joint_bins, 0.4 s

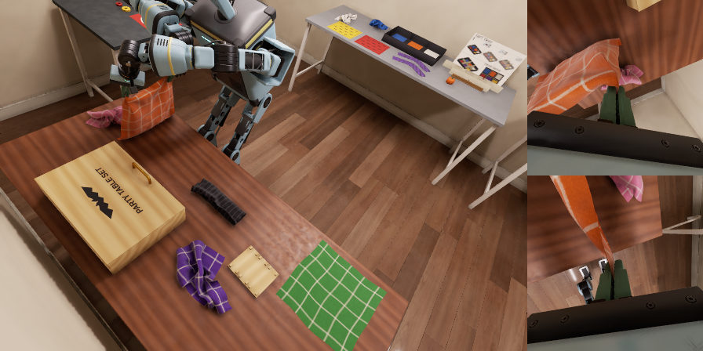R joints 144 6 -101 102 111 -98 92, 408 -28 250, 7 -34 -94, -5 -94 34, 2. L joints 140 5 -115 59 133 -67 97, 615 -27 256, 5 -34 -94, 78 -57 25, 2. Torso joints 403. Base. Camera 1080 888 1005, -58 -29 -76, -63 76 19

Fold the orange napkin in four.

124 111 124 114 126 138 130 10 128 142 122 143 123 132 138 0 127 128 128 128
